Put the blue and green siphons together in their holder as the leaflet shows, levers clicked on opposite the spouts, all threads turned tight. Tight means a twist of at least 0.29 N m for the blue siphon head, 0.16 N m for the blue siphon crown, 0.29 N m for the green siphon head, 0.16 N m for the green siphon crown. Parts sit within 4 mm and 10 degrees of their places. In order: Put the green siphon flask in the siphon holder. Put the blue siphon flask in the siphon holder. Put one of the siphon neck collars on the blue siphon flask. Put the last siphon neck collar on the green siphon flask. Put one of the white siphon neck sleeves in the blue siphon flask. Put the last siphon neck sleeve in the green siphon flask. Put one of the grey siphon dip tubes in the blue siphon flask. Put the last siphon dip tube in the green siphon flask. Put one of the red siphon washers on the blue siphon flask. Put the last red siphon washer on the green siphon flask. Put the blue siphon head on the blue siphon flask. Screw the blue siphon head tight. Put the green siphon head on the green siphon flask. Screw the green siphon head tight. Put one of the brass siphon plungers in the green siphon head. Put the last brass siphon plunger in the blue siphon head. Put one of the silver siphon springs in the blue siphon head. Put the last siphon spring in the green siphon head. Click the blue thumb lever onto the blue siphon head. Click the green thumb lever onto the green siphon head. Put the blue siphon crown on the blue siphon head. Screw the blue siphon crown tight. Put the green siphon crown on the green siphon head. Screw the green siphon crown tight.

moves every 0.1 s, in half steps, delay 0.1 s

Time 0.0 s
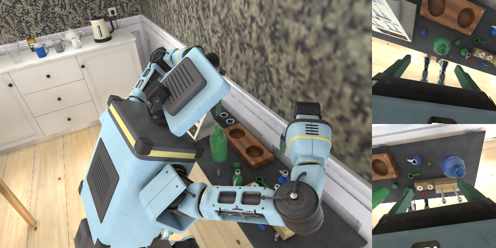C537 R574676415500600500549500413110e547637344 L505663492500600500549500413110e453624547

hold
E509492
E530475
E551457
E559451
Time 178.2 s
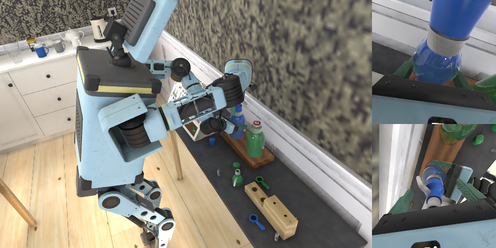C537 R539685520500600501450501414110e519616446 L544711522574541553558500419083e473637542

R500500500500498500500
R500500500500486500500e498494504
R500500500500472500500
R500498500500466500500
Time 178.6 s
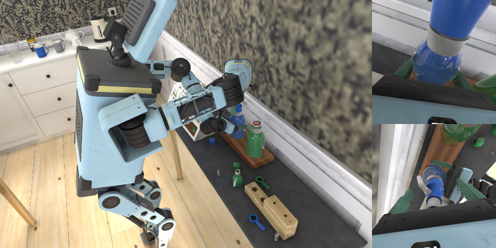C537 R539685520500600501456501410110e519615447 L544711522574541553558500419083e473637542

R498500499500468500460
R500500500500480500460
R500500500500494500460
R500500500500500500460
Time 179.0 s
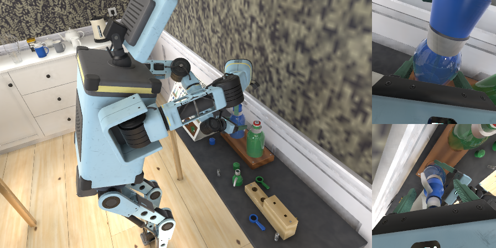C537 R539685520500600501474501404087e519616446 L544711522574541553558500419083e473637542

R500500500500500500460
R500500500500500500460
R500500500500500500460
R498500499500500500490
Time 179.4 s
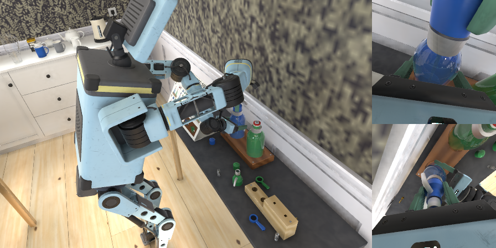C537 R539685520500600501473501404043e519616446 L544711522574541553558500419083e473637542

R498500499500504500490
R498500499500526500490
R500500500500552500500
R500500500500580500500e498490505
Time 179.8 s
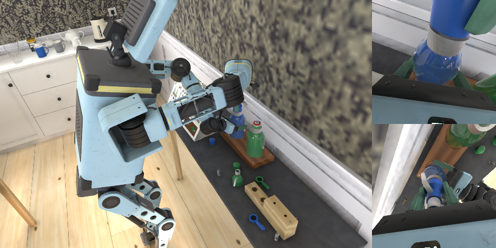C537 R539685520500600501461501408043e519616446 L543711522574540553558500419083e473637542

R499500502500596500500
R499500502500586500500
R499500502500564500500
R499500502500554500500e498490505
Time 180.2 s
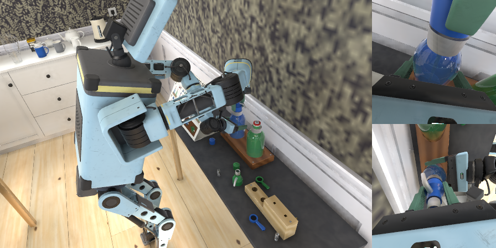C537 R539685520500600501415500448043e519614447 L544711522574541553558500419083e473637542

R499500502500552500500
R499500502500552500500
R502500501500550500500
R501500503500534500500
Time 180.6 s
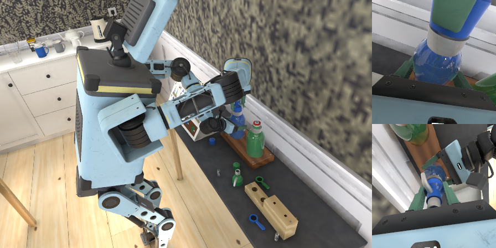C537 R539685520500600500402500481043e519613447 L544711522575541552557500418083e473637542

hold
hold
R502500501500506500520 L500498500500494500527
hold
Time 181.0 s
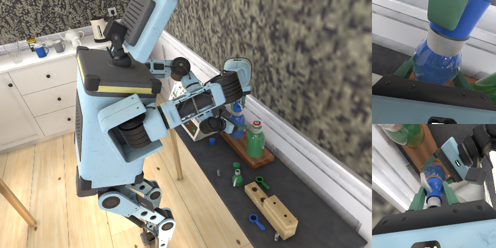C537 R539685520500600500401500489043e519613448 L544711522576541551556500417083e473636543

hold
hold
hold
hold
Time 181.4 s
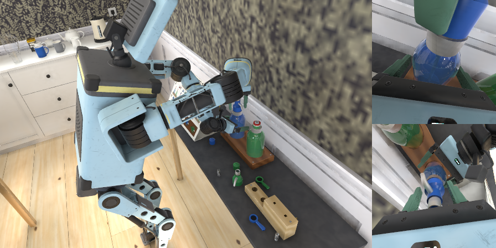C537 R539685520500600500400500492063e519613448 L544711522575541553558500419110e473637542

R500486500
R500468500
R500440500e494462493
R500418500
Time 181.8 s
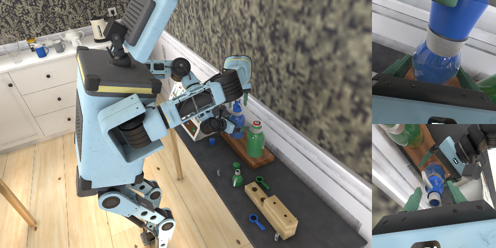C537 R539680520500600500400500492063e519611447 L544711522574541553558500419110e473637542

R500406496500496500500
R497412486500490500500
R494440458500470500500
R490470432500446500500e517472427 L499500497
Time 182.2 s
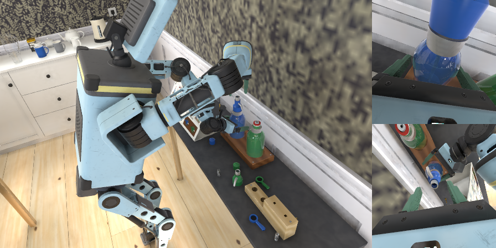C537 R539662518501600501401501486063e517601445 L544711522574541553558500419110e473637542

R488500418499430502500e520486415 L489496491
R487516416499422502500 L476488481
R488528418500418500500 L458476471
R487532420500418500500 L447468461
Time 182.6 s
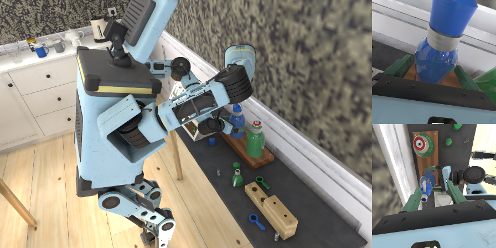C537 R536662501500600501422501438063e522598427 L540709519574541553558500419110e473636542

R486536422499418502500e508518423 L446472463
R488538423497418501500 L458474471499500502500
R488540423498418499500 L476464485494498508500
R488544423500418500500 L488450497487498520500
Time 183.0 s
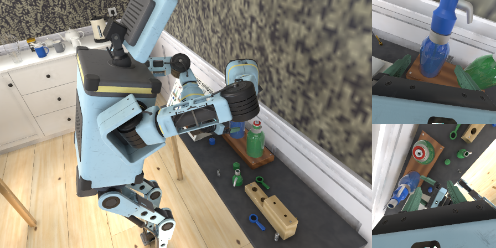C537 R534670484500600500472500404063e524603410 L530703512574542552558500418110e474631541

R488544423499416502500 L487434505475498537500
R488544427499418502500e490526432 L473426506463498554500
R488546427498418499500e486522433 L452426514456498561500
R488548427498416499500e483524434 L432438520455500563500
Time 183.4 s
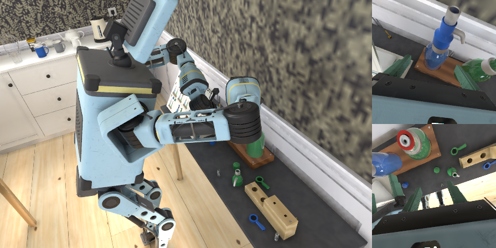C537 R532679468500600501533501405063e523609394 L525688513556572541559500419110e471617553

R488552432500416500500e482526442 L412464527455500563500
R490556434499418502500 L401492531456500561500
R491562437498418499500 L405506533461500555500
R491568441498422499500 L417510529467500545500
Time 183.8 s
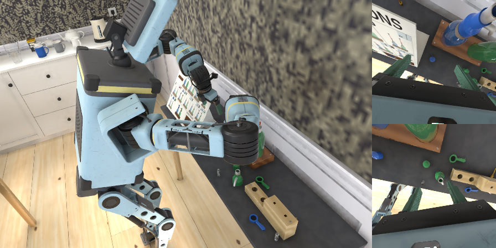C537 R529691453499600500582501442063e519615380 L506682519518598512558500419110e460612575

R493568456500442500500 L442506523481498529500
R496568470500464500500e495522491 L465504515492498514500
R499552487500482500500 L483504508
R500534496 L494504504499500502500
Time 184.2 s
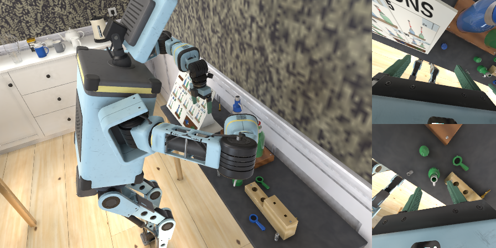C537 R528705444500600500597500477063e516621374 L495682523501600500558500419110e453616586

R500518500
hold
R500502500
hold
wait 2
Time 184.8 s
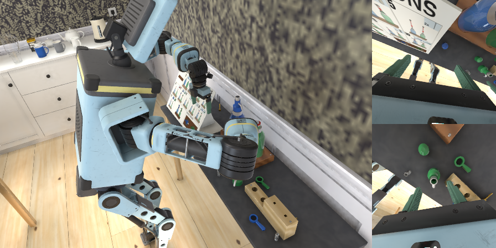C537 R528709444500600500597500478063e516623374 L495683523500600500558500419110e452616586

hold
R501512503
R500526504500502500500
R500542504
R499550502
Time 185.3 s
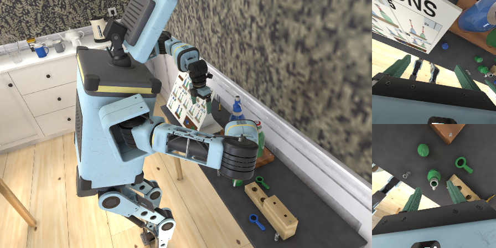C537 R528713445500600500597500477063e517624375 L495683523500600500558500419110e452616586

R500554500
R501554498
R500554500e507520518
R498552499
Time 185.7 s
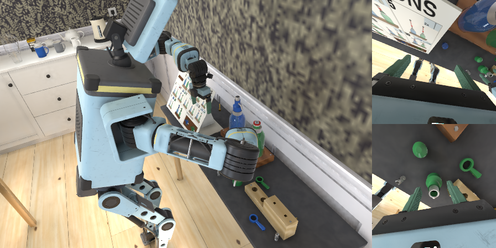C537 R528724445499600500597501477063e518630378 L495683523500600500558500419110e452616586

R500540500499500497500
R498528499
R502514501
R500506500
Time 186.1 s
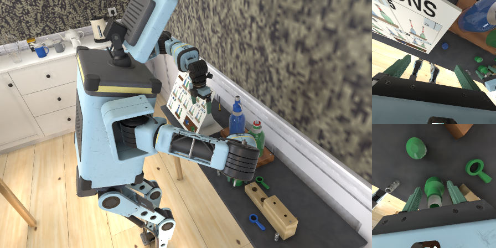C537 R528732445500600499597500477063e519634382 L495683523500600500558500419110e452616586

R500502500
hold
R500500500500500500460
R500500500500500500460
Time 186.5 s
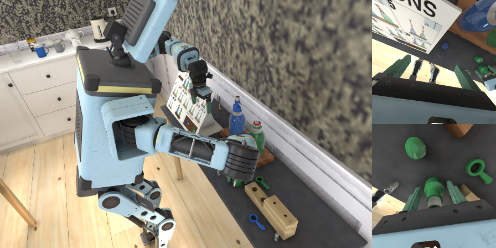C537 R528733445500600500597500477062e519634382 L495683523500600500558500419110e452616586

R500500500500500500460
R500500500500500500460
R500500500500500500490
R500500500500500500490
R500500500500500500490
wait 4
R500484500 L490508493490486502500
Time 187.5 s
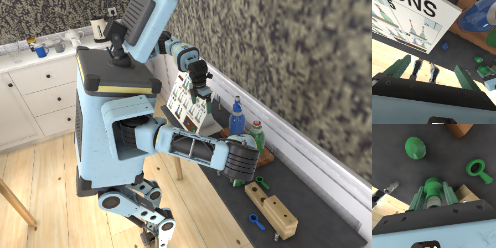C537 R528733445500600500597500477043e519634382 L495683523500600500558500419110e452616586

R502462501500498500500 L480516485481470505500
R504432506500488500500 L473522471473456508500
R506408511500476500500 L470524454464444513500
R512394518500464500500e500448496 L471522441457432518500
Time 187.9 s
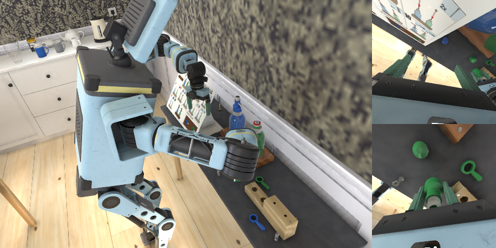C537 R529722446501600500599499483043e518631380 L491686518498599484577492437110e449621590

R517392525499458502500e503444503 L476516435455426524500
R524394535499454502500e506448516 L482510431456426531500
R528398541500454500500e508454526 L489506430455424537500
R535402546500454500500e511454535 L497500431454424541500
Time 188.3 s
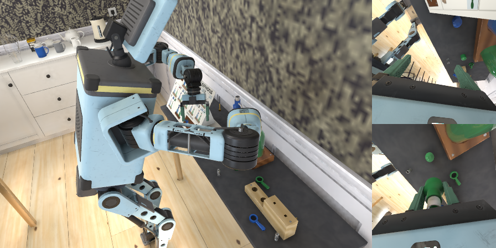C537 R533699452500600500599500515043e519620379 L486689504497588452599497489110e444632593

R537406551498454499500 L505494434455426543500
R541408557500454500500 L512490442458430545500e487538499
R542414560500452500500 L518490449459434548500e490534498
R545418561500454500500 L524490456459436548500
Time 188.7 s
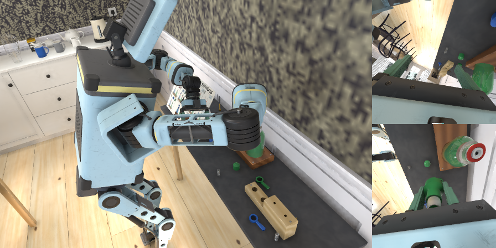C537 R541679463500600500588500547043e521610388 L488688491505568427587534537110e441642594

R546422564501454498500 L528492460460438552500
R547430567501456498500 L535490465459438554500
R546448564499462497500 L540492469456438555500
R535486550500474500500 L543496477456442555500e504518491
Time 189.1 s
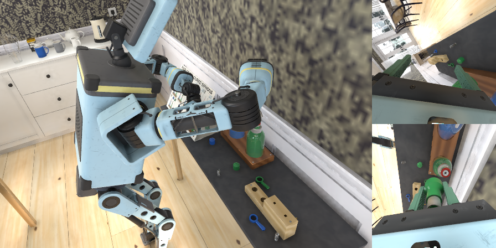C537 R551663477501600500567499574043e523605402 L495686483520547414543575551110e440649592

R525522533500484500500e505510539 L545500483457446553500e521486492
R514534517 L548500486460448552500e541448487
R507526505501498498500 L545502491462454547500e550428480
R501522498 L543506497463456545500e544448475
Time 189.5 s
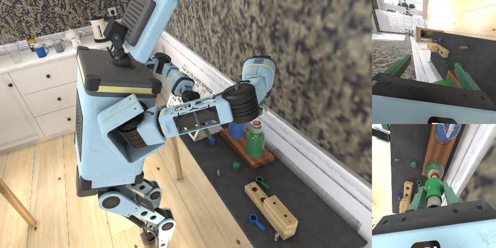C537 R555667484501600500559500580043e525606412 L505685479539531413491595530110e444647590

R499516497 L552514505457450549500e528490475
R500506500 L560520509452446551500e517524477
L559524510450446550500
L558528512448446549500
